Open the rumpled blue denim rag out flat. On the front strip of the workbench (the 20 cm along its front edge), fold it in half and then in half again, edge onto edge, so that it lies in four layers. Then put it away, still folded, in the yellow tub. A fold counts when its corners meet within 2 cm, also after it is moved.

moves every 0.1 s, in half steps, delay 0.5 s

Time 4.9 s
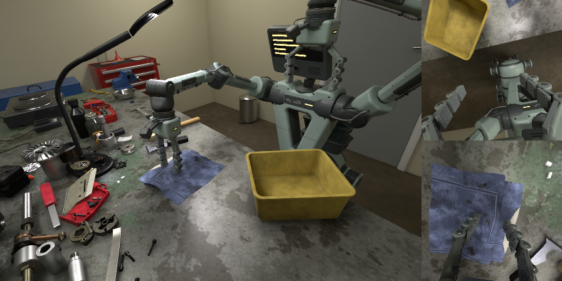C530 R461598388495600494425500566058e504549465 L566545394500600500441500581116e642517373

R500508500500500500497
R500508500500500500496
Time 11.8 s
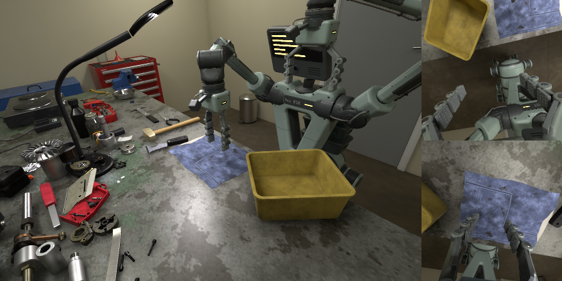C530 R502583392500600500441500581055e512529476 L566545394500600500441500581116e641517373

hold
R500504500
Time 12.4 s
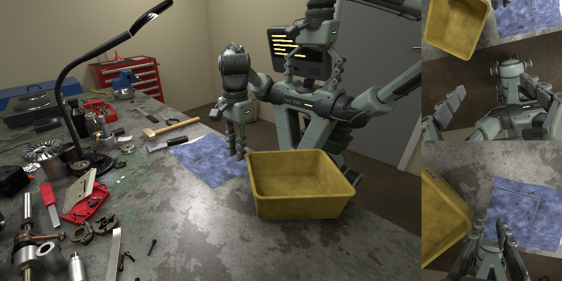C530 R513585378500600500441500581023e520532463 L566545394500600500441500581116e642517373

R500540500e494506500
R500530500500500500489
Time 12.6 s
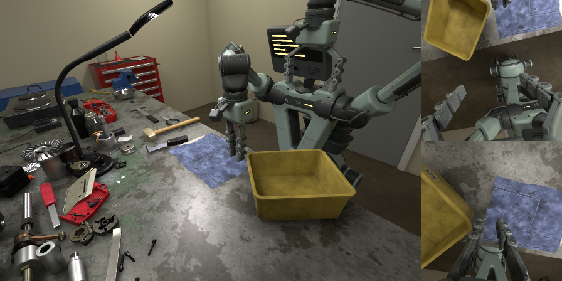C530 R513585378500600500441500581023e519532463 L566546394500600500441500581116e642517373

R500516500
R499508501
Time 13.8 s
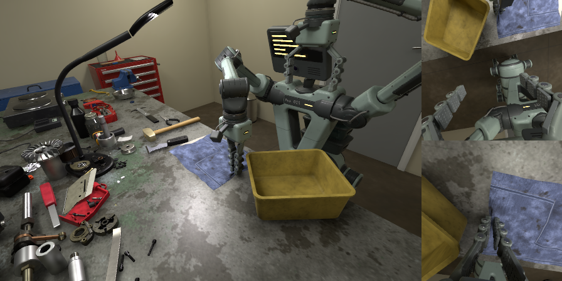C530 R513598378500600500442500582006e516535463 L566545394500600500441500581116e642518373

R500506500
hold
R500502500
R500488500
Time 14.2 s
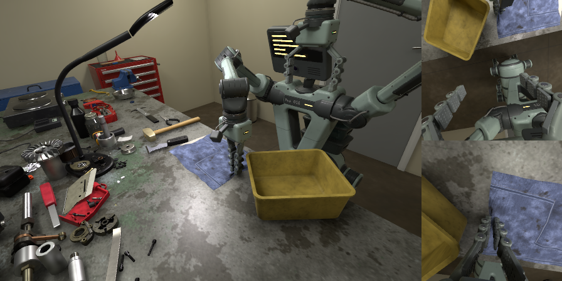C530 R513598378500600500442500582006e516535463 L566545394500600500441500581116e642518373

R500468500
R500454500
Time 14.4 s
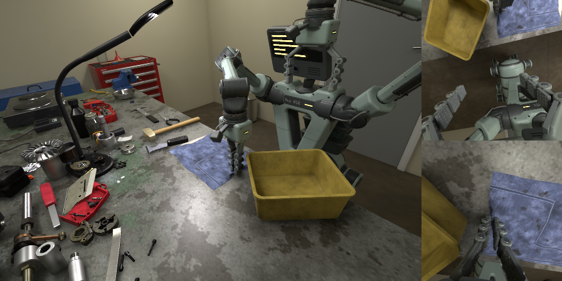C530 R513598378500600500442500582005e516535463 L566545394500600500441500581116e642518373

R498450504
R493450510
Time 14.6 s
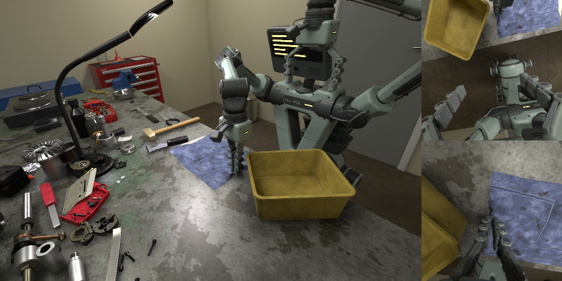C530 R513598378500600500442500582005e516535463 L566545394500600500441500581116e642518373

R488448517
R481448526e502478523
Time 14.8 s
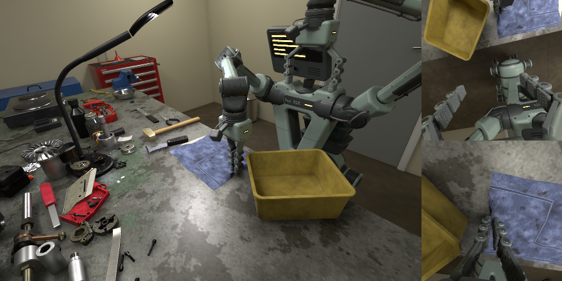C530 R513597378500600500442500582005e516535463 L566546394500600500441500581116e642518373

R475452535
R468456544
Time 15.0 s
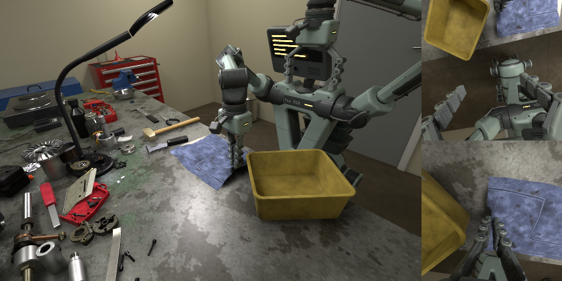C530 R513591379500600500442500582005e517534463 L566545394500600500441500581116e641518373

R463464551
R460472557
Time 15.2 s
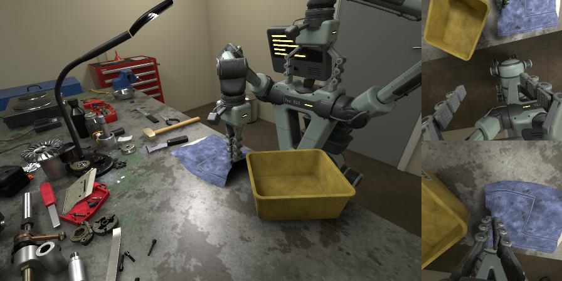C530 R512586380500600500442500582005e518533464 L566545394500600500441500581116e641518373

R459482561e476484556
R456492561e476486559
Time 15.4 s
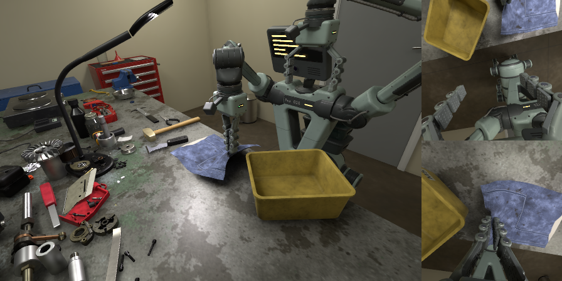C530 R509580383500600500442500582005e518530466 L566545394500600500441500581116e641518373

R457504560e473494559
R459516556e473500556
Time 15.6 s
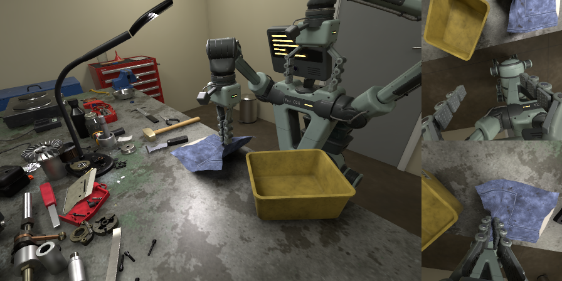C530 R506575388500600500442500582005e517528471 L566546394500600500441500581116e642518373

R463524551e475504552
R468530544e476508545
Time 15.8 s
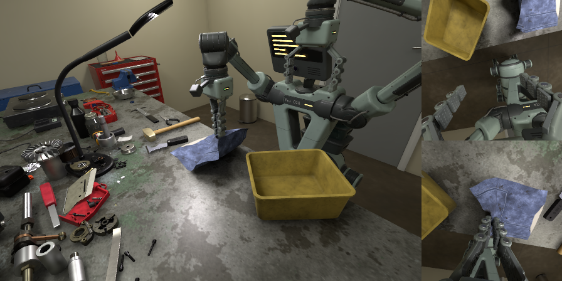C530 R501573395500600500442500582005e514526476 L566545394500600500441500581116e642518373

R472532540e479510539
R475532535e481510535
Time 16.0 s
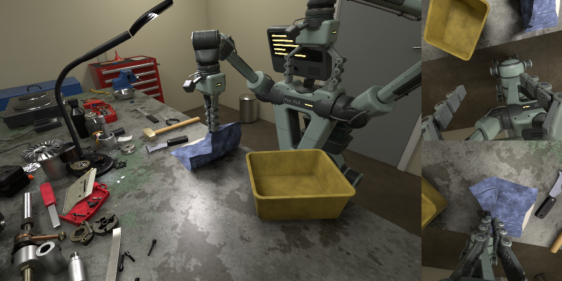C530 R496572402500600500442500582005e511525483 L566545394500600500441500581116e642517373

R478532529e484510532
R481534526e487510527
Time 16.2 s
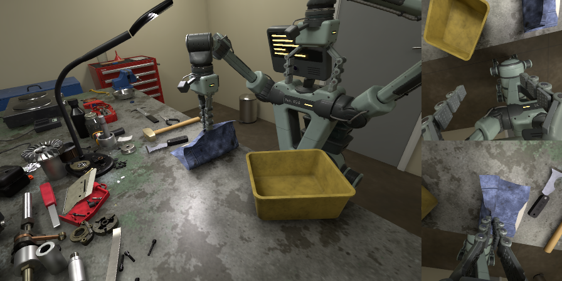C530 R492574408500600500442500582005e508525489 L566545394500600500441500581116e642517373

R484530524500500500500e488510522
R490516512e493506515
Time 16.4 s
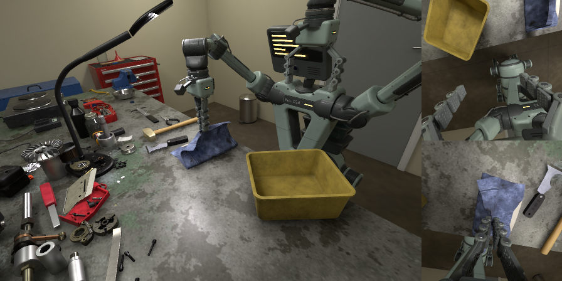C530 R488578413500600500442500582005e505525495 L566546394500600500441500581116e642517373

hold
R500500500
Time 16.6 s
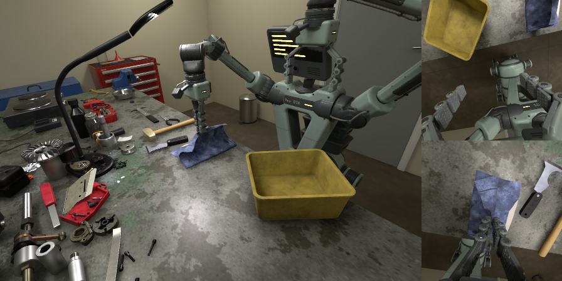C530 R486581416500600500442500582005e503526499 L566545394500600500441500581116e642518373

hold
hold
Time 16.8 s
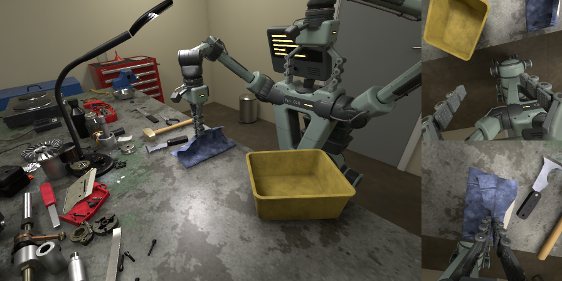C530 R484585419500600500442500582005e501528502 L566546394500600500441500581116e642518373

hold
R497514508500502500500
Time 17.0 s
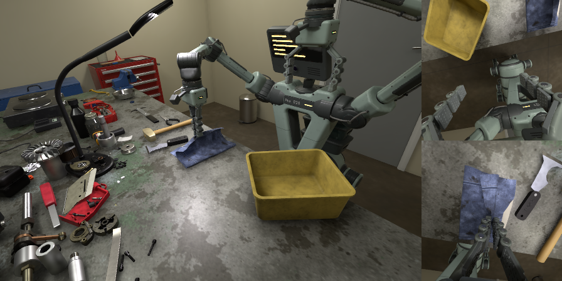C530 R483586420500600500442500582005e500528504 L566545394500600500441500581116e641518373

R494528517500504500500
R491536522500504500500
R492532521500504500511
R497518511
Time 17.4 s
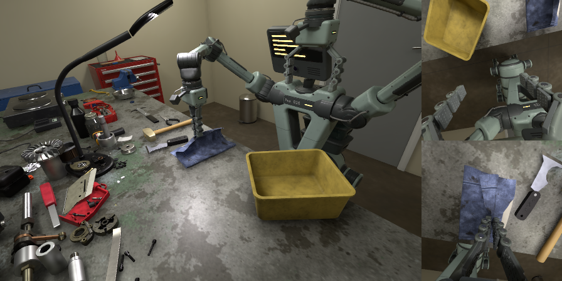C530 R483587420500600500442500582005e500528504 L566545394500600500441500581116e641518373

R500506503
hold
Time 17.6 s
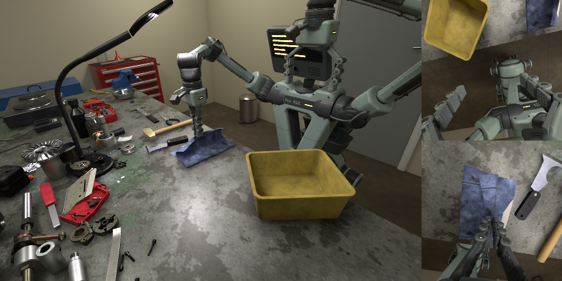C530 R483588421500600500443500582005e500529504 L566545394500600500441500581116e641518373

hold
hold
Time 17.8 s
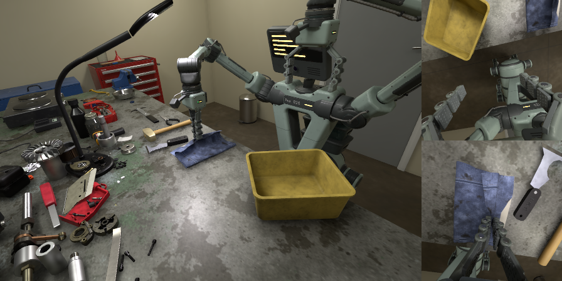C530 R482592423500600500444500583005e499530507 L566545394500600500441500581116e641518373

R499500501500500500512
R494498506
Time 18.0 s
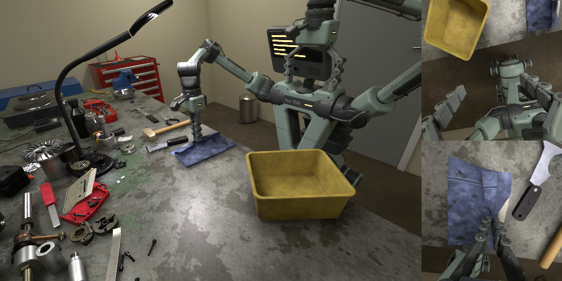C530 R481594425500600500445500583005e498531508 L566545394500600500441500581116e642518373

R490498512500500500519
R490496515
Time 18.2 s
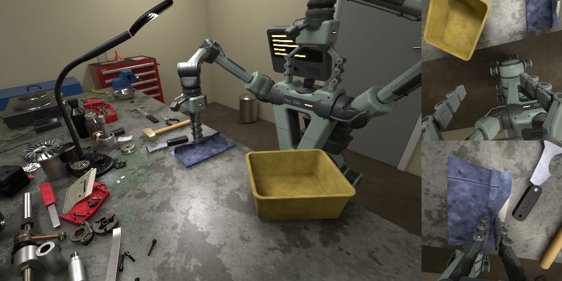C530 R481594425500600500445500583014e498531508 L566545394500600500441500581116e641518373

R491494514
R494476508e507490504
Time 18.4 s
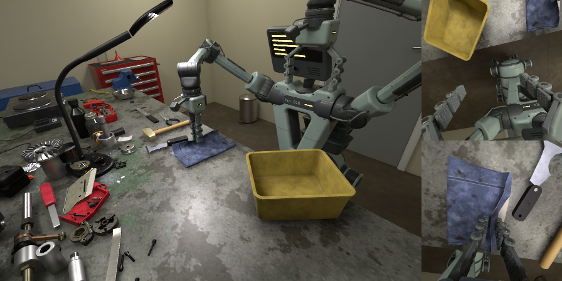C530 R481594425500600500445500583016e498531508 L566545394500600500441500581116e641518373

R499460501500504500496e514482498
R499460493500522500500e516482488
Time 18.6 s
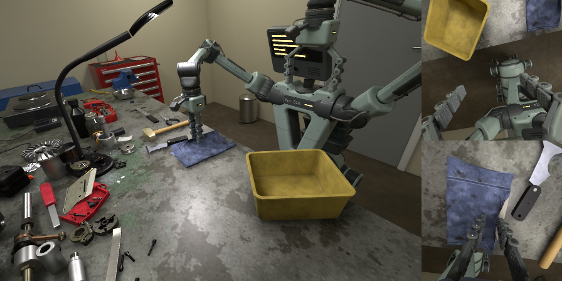C530 R481594425500600500445500583028e498531509 L566546394500600500441500581116e641518373

R495470486500540500492e513484479 L496504501501498501474
R488480478500550500500e515486469 L467522512508492512500
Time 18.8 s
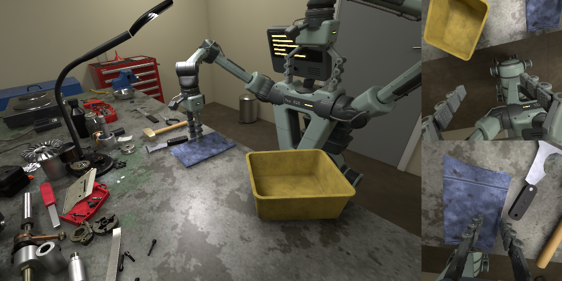C530 R480594427500600500445500583040e497531510 L566545394500600500441500581116e641518373

R487484471500554500492 L441542523516486520460
R484490466500558500500 L426554529522480526460
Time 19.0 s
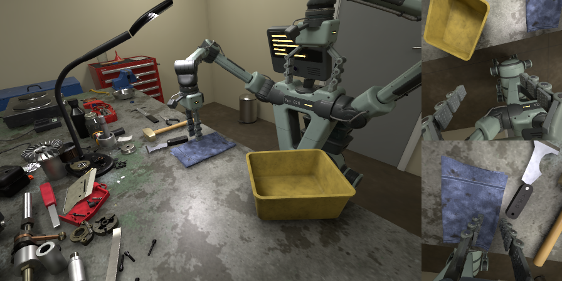C530 R479592428500600500445500583040e498530511 L566546394500600500441500581116e642518373

R484492463500562500496e500508456 L417562532523478530460
R484494463500564500500e500512456 L413570536526476533460
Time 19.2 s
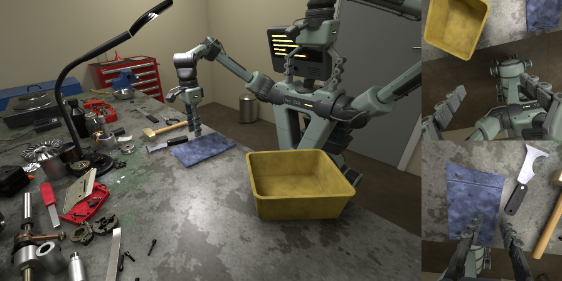C530 R479587427500600500451500587040e500528510 L566545394500600500441500581116e641518373

R483498461500564500500e507506452 L410576536529474536460
R483500461500564500500e511506451 L410582536527472537460
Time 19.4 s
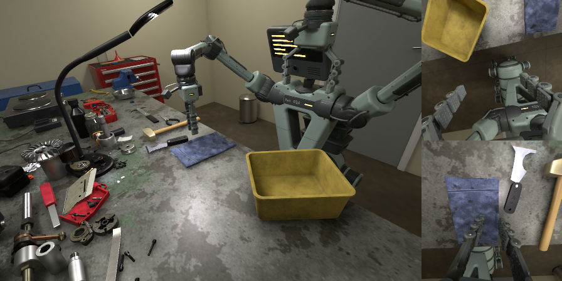C530 R478584425500600500468500595032e501527507 L563547395496600502439496579116e641518372

R484500460499562501500e501518455 L411584534527472537460
R484502466499560501500 L417582532527474535460
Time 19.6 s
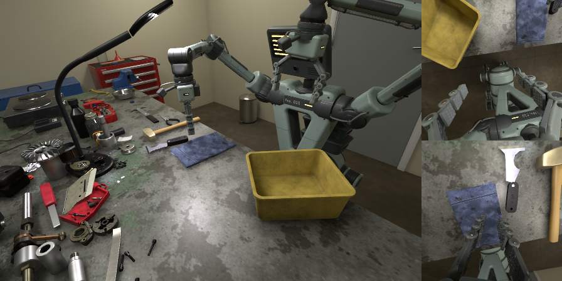C530 R476583421500600500490500600028e503526502 L555553398487599510434484573105e641520370

R485506467500556500500 L427576528526478533467
R488510470500552500500 L436570525522480532500
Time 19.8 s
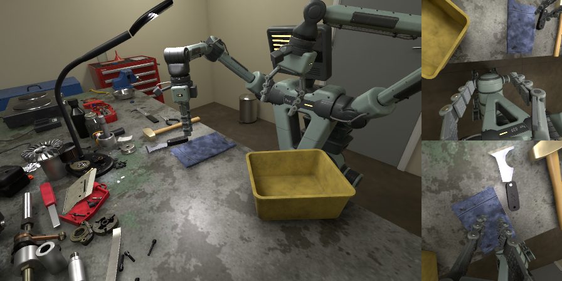C530 R474582417500600500515500599024e502528497 L545561402474595517431470565077e640522368

R489514477499546501500 L446562521521480527500e467480515
R492510488499528501500 L470536515512488516500e476484512
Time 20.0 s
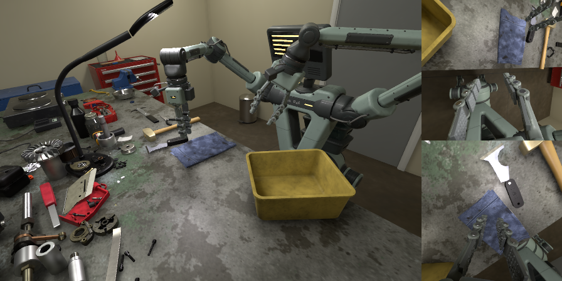C530 R472582413501600500538499592024e504528492 L535570406459589522430454554048e640525365

L493512507e493494504
L501500501501500501500e501500501
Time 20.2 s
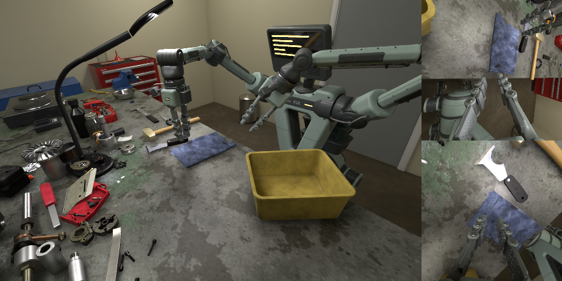C530 R470582409500600500559500581024e503531487 L526579410446580526431440542019e638527363

R500500500500500500500 L500500500
hold
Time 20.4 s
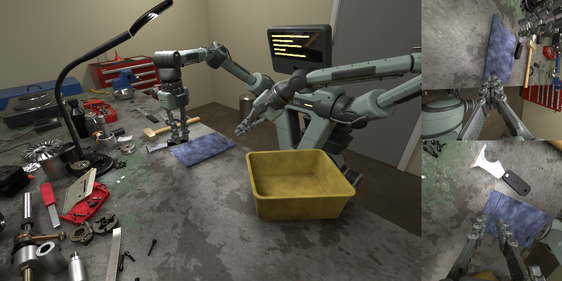C530 R469583405501600500574499568024e504533482 L519587412435571528436430531000e635527363

hold
R500520506 L496504501
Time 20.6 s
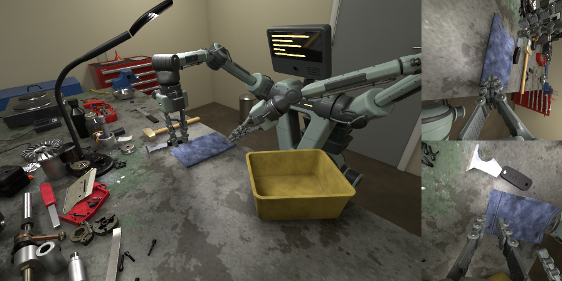C530 R468585404500600500581500558024e505533480 L515591414429565528440424524000e632525364

R498540510500502500500e477514522 L490508504e484500498
R496550507 L489512505e482504495
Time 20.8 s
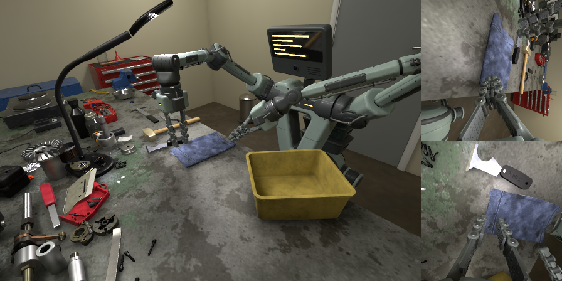C530 R468584404500600500582500558024e505533480 L515591414429564528440424524000e632525364

R499548501500502500500 L489512505e483504497
R503540500 L490510504e483502500
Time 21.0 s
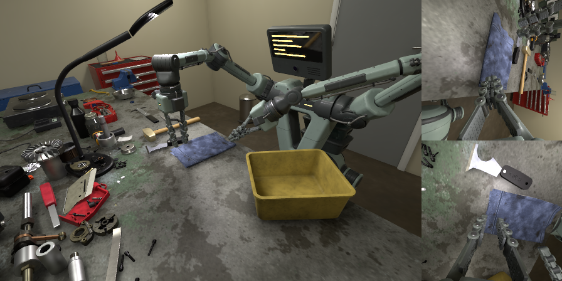C530 R468585404500600500582500558024e505534480 L515592414429564529440423524000e632525364

R500528500500500500487 L490508504e484502498
R499518501 L493504504e490502498
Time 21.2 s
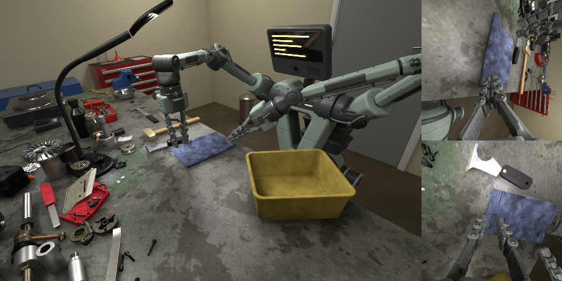C530 R468586404500600500582500558024e504534481 L515592414429564529440423524000e632525365

R500510500
hold
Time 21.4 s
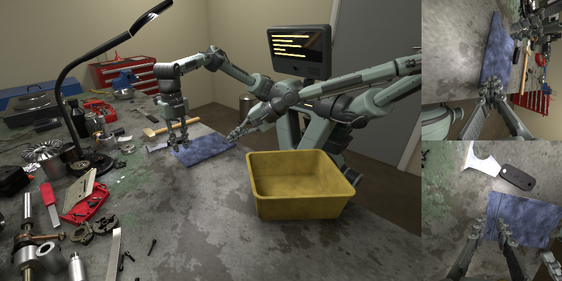C530 R468592405500600500582500557024e501536483 L513593415429565528440424524000e630525364

R500508500500500500490
R499506501500500500495
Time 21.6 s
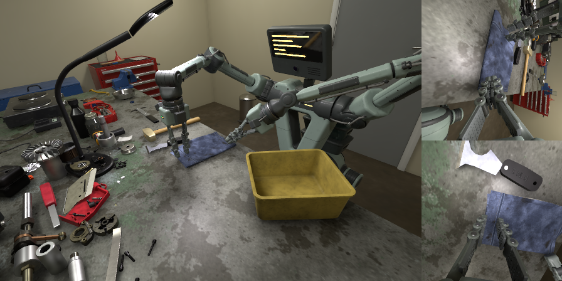C530 R468596405500600500582500557024e500537484 L512594415429564528440424524000e628525364

R499506501500500500495
hold
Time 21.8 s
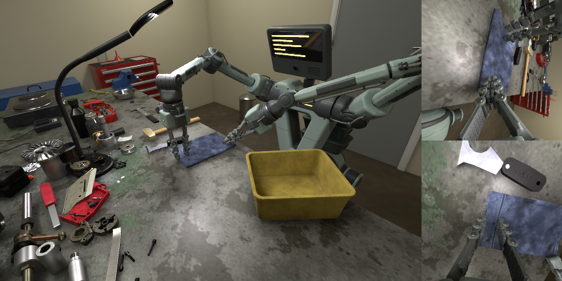C530 R468598405500600500582500557024e500537484 L511595416429564529440424524000e626526364

hold
hold
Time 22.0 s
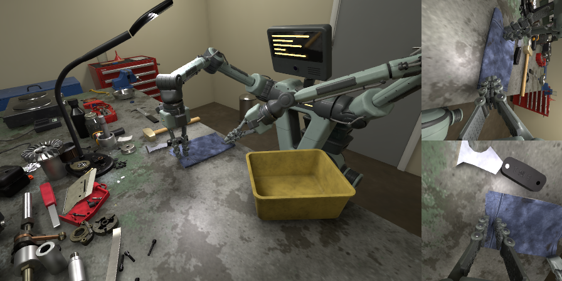C530 R468598405500600500582500557011e500537484 L511595416429564528440423524000e626526364

R499502499 L500504500
R499486499 L500516500e493506496
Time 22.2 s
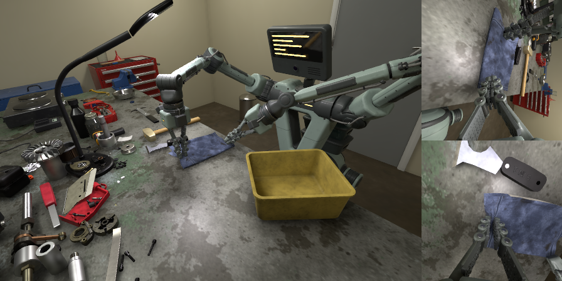C530 R468598405500600500583500556006e500537484 L511595416429564529440423524000e626526364

R499466499500502500500 L500528500e489510491
R503452500500504500500 L500520500e492508494
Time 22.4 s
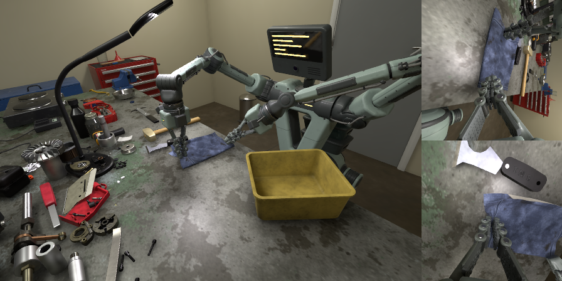C530 R468598405500600499583500556005e500537485 L511595416429564529440423524000e626526364

R508448506500504500500
R521448516500504500500
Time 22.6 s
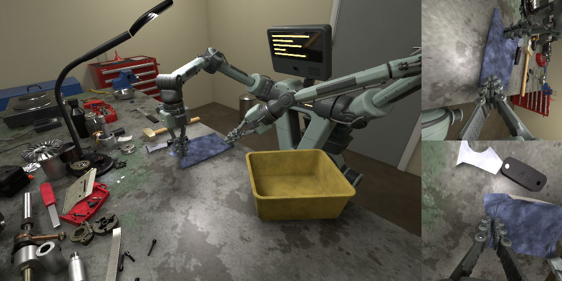C530 R468598405500600499583500556005e500537485 L511595416429564529440423524000e627526364

R535452525500504500500
R547462532500506500500
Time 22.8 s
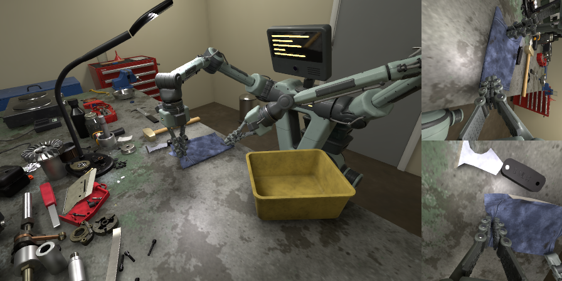C530 R468596405500600500583500556005e500537484 L511597416429564529440424524000e626526363

R556474538501506499500
R561488541501506499500
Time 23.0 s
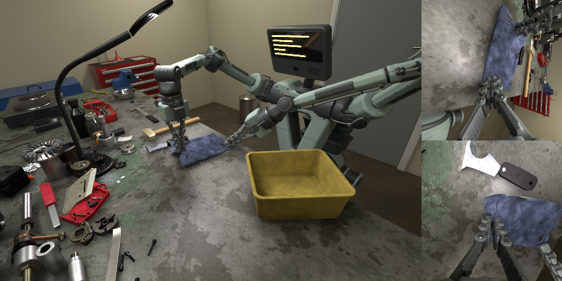C530 R468591405500600499584500555005e501536484 L511598416429564529440423524000e625527363

R563500543501506499500e511470555
R558514541501504499500e510476551
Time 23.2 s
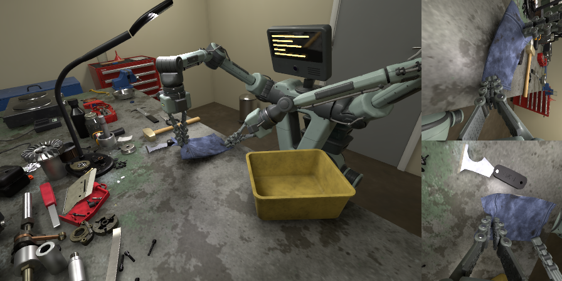C530 R471585407500600499585500553005e502533485 L511598416429564529440423524000e625527363

R553522535501504499500
R543530528501504499500
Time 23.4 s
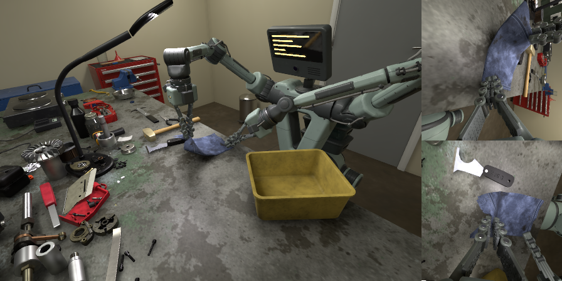C530 R477581411499600499586501552005e504529491 L511598416429564529440423524000e625527363

R536532524500504497500 L501504499
R531536521500504497500
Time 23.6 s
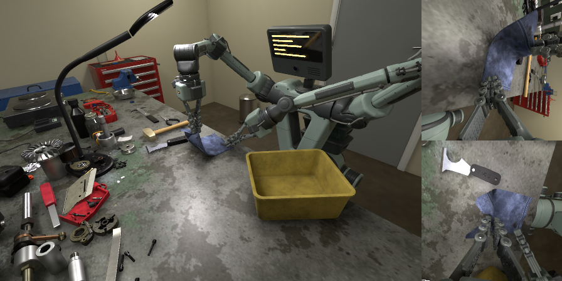C530 R484580416499600499587501550005e504526497 L511598416429564529440423524000e625527363

R524532516
R513518507500502500500
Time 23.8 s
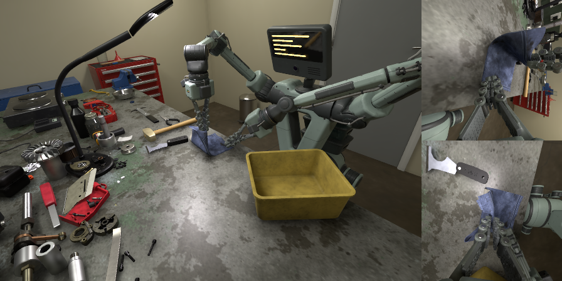C530 R490582420499600500588501548005e506522503 L511598416429564529440423524000e625527363

hold
R500500500 L500504500
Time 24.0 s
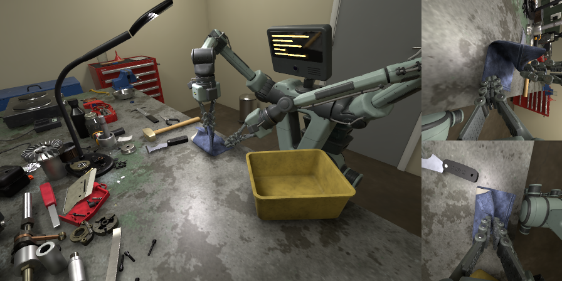C530 R495586423499600500588501547005e506522507 L511598416429564529440423524000e625527363

hold
hold
